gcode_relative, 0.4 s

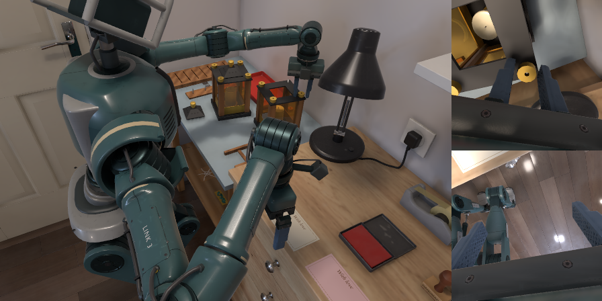R 269 -349 1033, 0 -1 -100, 0 -100 1, 110. L 609 153 962, 0 0 -100, 88 -48 0, 30. Base. Camera 64 -730 1597, 22 71 -67, 95 -30 0

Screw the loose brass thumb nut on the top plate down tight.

T2 G91 G1 X-0.1 Y0.7 Z0.1 A0.0 B0.3 C37.1 S13.1
